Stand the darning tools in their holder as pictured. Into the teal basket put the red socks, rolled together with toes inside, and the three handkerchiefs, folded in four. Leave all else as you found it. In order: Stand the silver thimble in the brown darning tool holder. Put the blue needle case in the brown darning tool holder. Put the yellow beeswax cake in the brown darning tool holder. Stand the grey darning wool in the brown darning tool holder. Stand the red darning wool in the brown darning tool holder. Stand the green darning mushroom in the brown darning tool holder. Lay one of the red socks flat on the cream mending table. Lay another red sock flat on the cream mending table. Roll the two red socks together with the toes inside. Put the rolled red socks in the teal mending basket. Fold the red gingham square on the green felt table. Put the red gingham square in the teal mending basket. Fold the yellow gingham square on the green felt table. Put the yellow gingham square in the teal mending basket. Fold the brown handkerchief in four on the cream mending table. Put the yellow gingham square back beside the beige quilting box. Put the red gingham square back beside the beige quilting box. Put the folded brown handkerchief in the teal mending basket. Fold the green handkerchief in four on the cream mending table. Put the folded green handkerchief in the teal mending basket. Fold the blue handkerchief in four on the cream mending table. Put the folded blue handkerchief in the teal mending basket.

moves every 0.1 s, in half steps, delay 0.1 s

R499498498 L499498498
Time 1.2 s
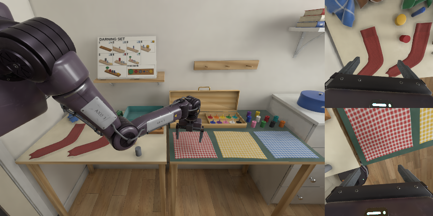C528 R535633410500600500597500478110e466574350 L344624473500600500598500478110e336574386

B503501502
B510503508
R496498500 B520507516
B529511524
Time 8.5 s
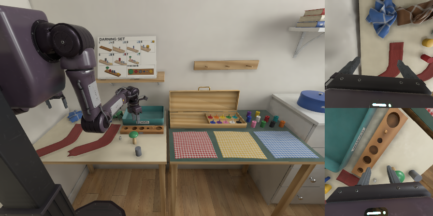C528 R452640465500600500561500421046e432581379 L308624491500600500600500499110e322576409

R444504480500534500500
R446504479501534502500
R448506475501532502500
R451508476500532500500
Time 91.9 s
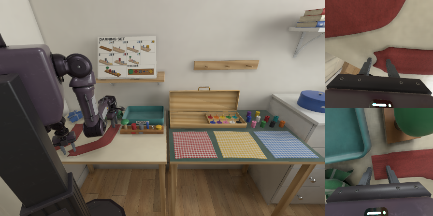C528 R404666493500600500491500400042e414606404 L355666421500600500589501546042e313606346

R501500497
hold
hold
R500500493500500500489 L504502500500502500489
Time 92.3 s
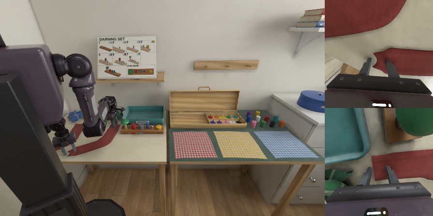C528 R404667493500600500491500400042e414606404 L355667421500600500589500546042e312606347

R500500488500500500478 L510502501500502500478
R498500485 L511502503
R498500485500500500471 L511502503500500500468
R500500484 L511502503
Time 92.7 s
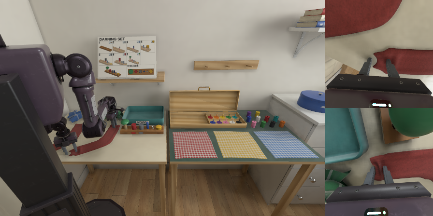C528 R404667491500600500491500400017e414606402 L357667422500600500589500545041e312606348

R501500486500500500495 L511502503499500503466
R499502487 L508502502
L504502500500500500500
hold
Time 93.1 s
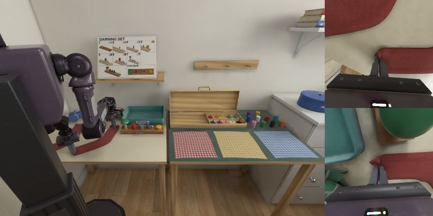C528 R404667489500600500491500400005e415606400 L359667423500600500589500545003e313606350

R499502494
R499502494500500500490
hold
hold
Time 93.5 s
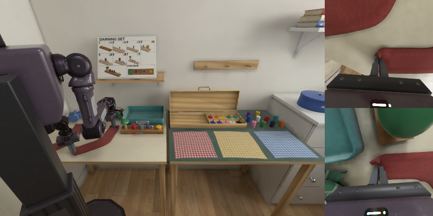C528 R404667488500600500491500400004e415606399 L360667423500600500589500545003e313606350

R498490497 L499490498
R492476495 L495478499
R486464496500498500500 L490466499500498500500
R480460498 L486458496
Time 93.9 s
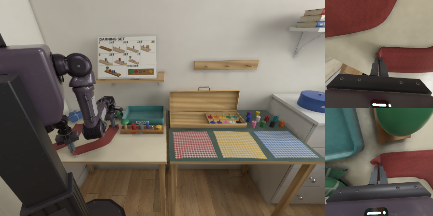C528 R403664488500600500491500400004e416606399 L359664423500600500589500545003e315606349

R472458500500498500500 L479458496500496500500
R463456501500498500500 L472458496
R454460501500496500500 L465462495501496502500e534494480
R447466501 L458466495501496502500e531494482
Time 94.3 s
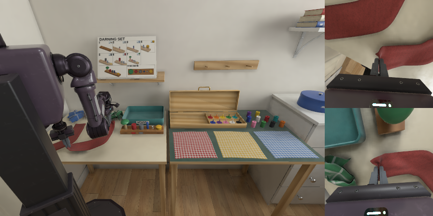C528 R396655488500600500493500400004e420606402 L354655423501600500588499547003e321606344

R442472500500496500500 L453472495498496501500
R437474500 L449476493498494501500
R434480499500496500500 L449482493500494500500
R434486502500494500500 L449488493501494502500
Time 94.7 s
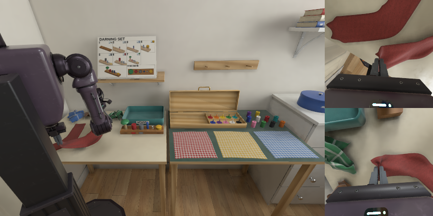C528 R383649489500600500496500400004e421606408 L343649422500600500586500551003e328604339

R434492502501494502500 L448494494501494502500
R436496501501496502500 L448498494500494500500
R434500499500496500500 L448500494500494500500
R436502501500494500500 L450502494500494500500
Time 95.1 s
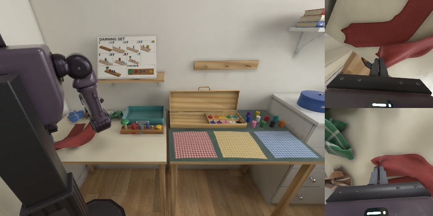C528 R369648489500600500499500400004e418606415 L332648421501600500584500555003e330603336

R441504502501494502500 L455504494500494500500
R447506501501496502500 L458506495501494502500
R453508500 L462510495501496502500
R462508499500498500500 L469510495
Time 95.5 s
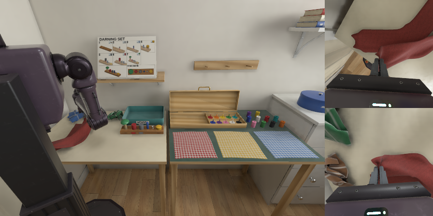C528 R356649490500600500503500400004e412606420 L322649420500600500581500558003e332602335

R477504500 L484506496500498500500
L496502498
hold
hold
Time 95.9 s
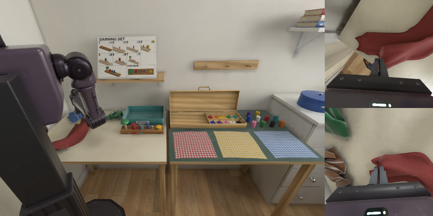C528 R352650490500600500504500400004e409605422 L319650420500600500581500559003e331602335

hold
hold
L499500498
hold
hold
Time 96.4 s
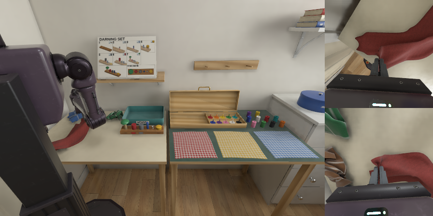C528 R352650490500600500503500400004e409605422 L319651420500600500581500559003e331602335

hold
R487508498500498500500 L489506497500498500500
R472516500 L477514497
R463520501500496500500 L470522497500496500500
R462522499 L469524495
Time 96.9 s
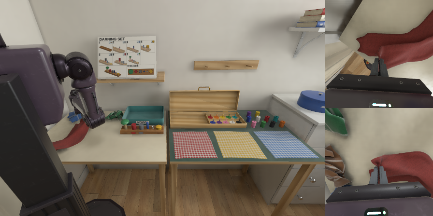C528 R349652490500600499504499400004e407605423 L316652420500600500580500559003e331603335

R464524498503496501500 L471526494500496500500
R468526500 L475526496
R470524501 L476524495501496502500
R472524500500498500500 L479522496
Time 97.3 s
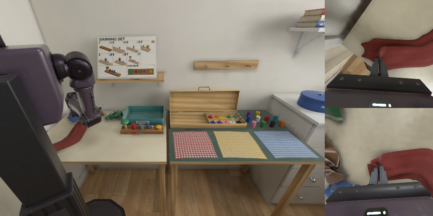C528 R341658491500600500507500400004e401604424 L310658419500600500579500561003e327603335

R474522499 L480522498500498500500
R478520499501498502500 L482522497
R481516500 L486518496500498500500
R484514500500498500500 L489514497
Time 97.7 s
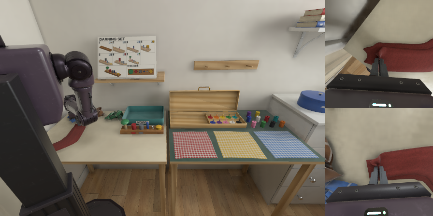C528 R335663491500600500508500400004e396603425 L305663419500600500578500563003e323604335

R488512500 L489512497
R493508500 L492508498500498500500
R497502499 L497504499
hold
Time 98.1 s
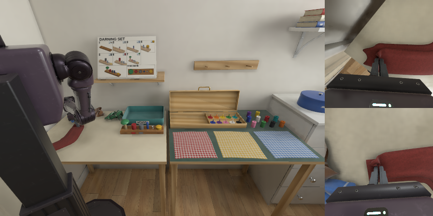C528 R332666491501600500509500400004e393602426 L303666418500600500577500564003e321604335

hold
R500500504500500500514 L497500495500500500514
R499500510500500500525 L492500491500500500526
R499500514 L491498489
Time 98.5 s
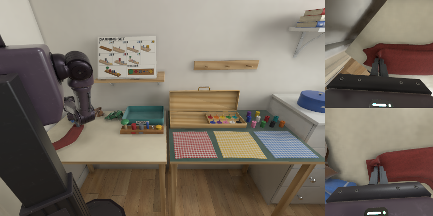C528 R332666492500600500509500400004e392601427 L302666418500600500577500564003e321604335

R501500513500500500538 L488498488500500500540
R501498513 L488498488
R500496512 L489496490501500502530
R501490506 L491498489
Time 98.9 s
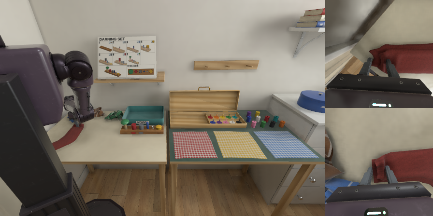C528 R332666495501600500509500400042e391600429 L299666416500600500577500564049e323603334

R501480502 L490498487500500500500
R502464499 L493498492
R502456499
R502472499 L502500499
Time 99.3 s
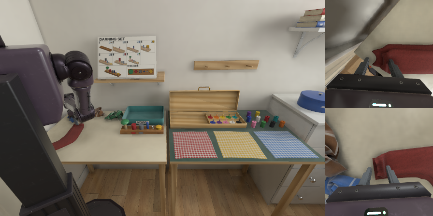C528 R332660496500600500509500400042e391600430 L297666414500600500577500564057e324603333

R502490499
hold
hold
R511496496501490502500 L503502501504500495500
R522494490501478502500 L505506501508500493500
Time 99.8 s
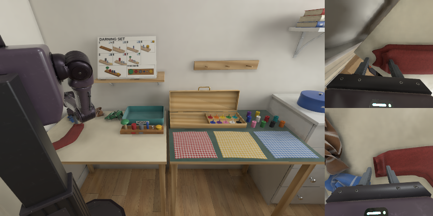C528 R332658496501600500509500400042e392600430 L297666414500600500577500564057e324603333

R531492486500476500500 L507506500504500495500
R535492484500476500500 L504504500502500499489
R535492481500476500500 L505502504
R539492479499476498500 L508502505500500500478
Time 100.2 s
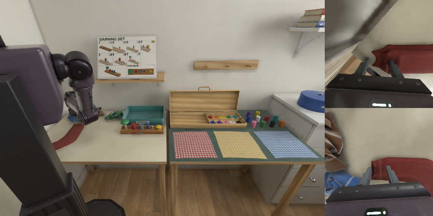C528 R337657494500600501526501403042e398603427 L298667415504600504577495564057e326603333

R541492478499476498500 L511502507
R545494478500476500500 L511502507500500500467
R547494477500474500500 L510502506
R547494473500474500500 L510502506498500501481
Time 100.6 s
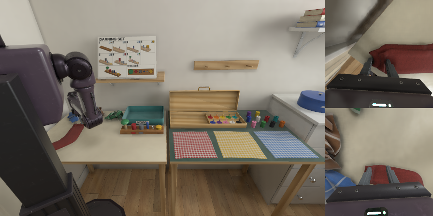C528 R346655489500600501543500410042e405605421 L300667416504600504577494564032e325603334

R545494471500476500500 L510504506
R548494472500476500500 L509504504500500500487
R548496472499476498500 L509504504500500500500
R547496470499476498500e521500457 L506504503
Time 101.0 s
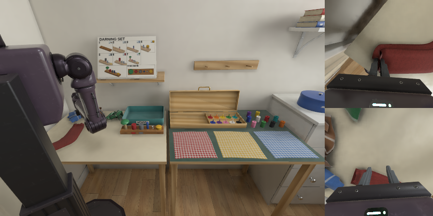C528 R356654483500600501560501420042e413606413 L302667418504600504577494564005e325603334

R547496470500476500500e518498452
R549498469498476501500e522496455
R547498470498476501500e521496457
R544498469500476500500e519494457
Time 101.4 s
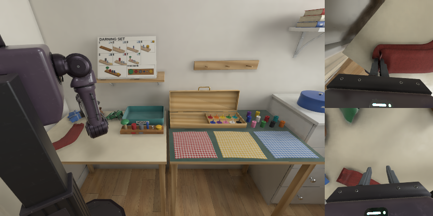C528 R367654477500600500574500432042e418606403 L303667419504600504577495564005e324603335

R543498470501476497500e517492458
R541500471499476498500e513490460
R538500473500476500500 L502498499496500505500
R536500474500476500500 L503490501493500509500
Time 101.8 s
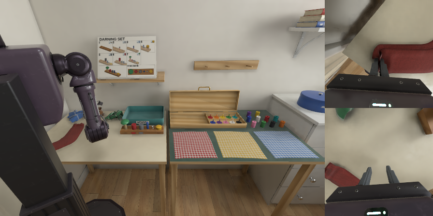C528 R376653471500600500585500447042e422604393 L303667419504600504577495564005e324604335

R534500475500476500500 L504484502
R531500477500476500500 L505478501497500502500
R527500479500476500500 L508478502494500506500e504504519
R525500483499478498500 L508480505493500511500
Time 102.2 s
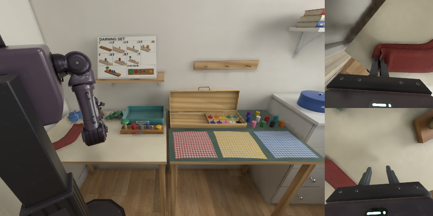C528 R384654466500600500593500464042e424601384 L304664419500600500577500564005e323604336

R514500489499486498500 L504488502493500509500
hold
hold
hold
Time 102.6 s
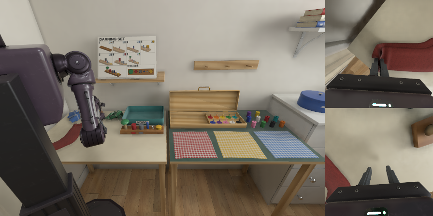C528 R387654463500600500597500475042e424600381 L305661420495600496577507564005e321605338

R501498497
R501492497 L500500500
R500486500e497488499 L500502500e484488500
R500480500e497476499 Le476478498
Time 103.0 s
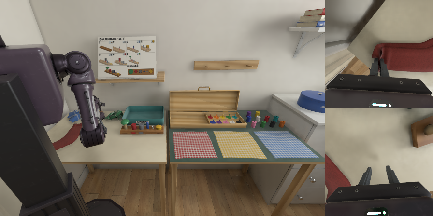C528 R387653463500600500597500474042e424600381 L305661420495600496577507564005e321605338

R499474498e500470500 Le470472497
R501470497e500468500 Le468470498
R501464497e500464500 Le467464499
R501462497e500462500 Le462460499
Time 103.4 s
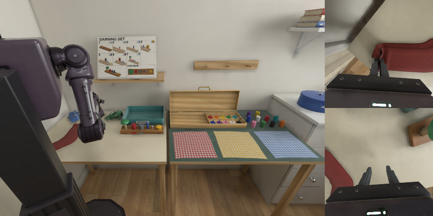C528 R387646463500600500597500474042e424594381 L304661420495600495577507564005e315599337

R501460497e500460500 Le462458502
R502460499e500460500 Le463458503
R502460499e500460500 Le466458506
R502462499e500462500 Le471460506
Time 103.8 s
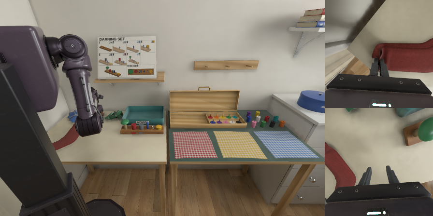C528 R387638463500600500597500474042e424586381 L304661420495600495577507564005e307590338

R501466497e500466500 L501498497e475464505
R501470497e500470500 Le481468507
R500474500e498476501 Le485474506
R500480500e498482501 L502498499
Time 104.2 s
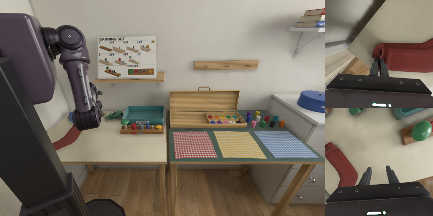C528 R387631463500600500597500474042e424578381 L304661420495600496577507564005e302581339

R502488499e500490500
Re500496500
hold
hold
L502496499499500503500
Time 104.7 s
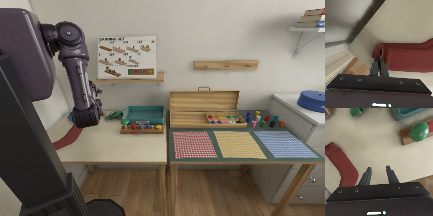C528 R387629463500600500597500474042e424575381 L304661420495600496577507564005e300578340

L505488501495498508500
L510482506494498513500
L516482511492498518500
L517484513489498520500
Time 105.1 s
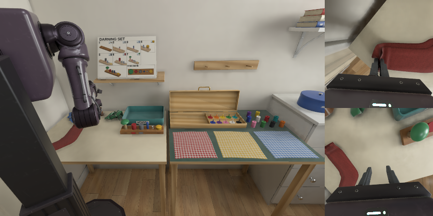C528 R387629463500600500597499474042e424575381 L306659421490599493576512564005e300579341

L518488515489498520500
L520494514489500520500
L520500514489500520500
L520504514490498522500
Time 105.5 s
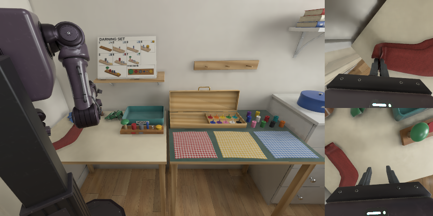C528 R387629464500600500597500474042e424575381 L309657424475596485572529563005e298579351

L520508514490498522500
L517512513491498519500
L516514511490498518500
L515516510491498517500
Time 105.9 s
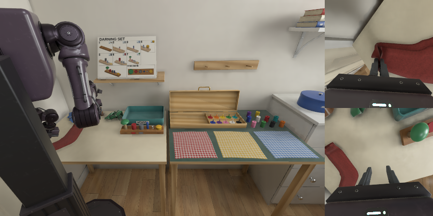C528 R387629464500600500597500474042e424575381 L313659427460589477565545561005e300579364

L514516508493498516500
L510514506493498516500
L508510505494498513500
L505508504494498510500
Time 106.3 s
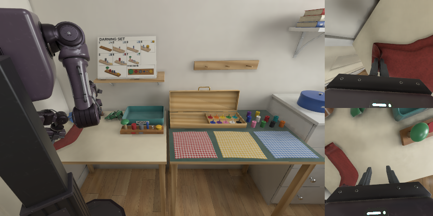C528 R387629464500600500597500474042e424575381 L316663430449581471558557559005e306577375

hold
hold
R498498497
hold
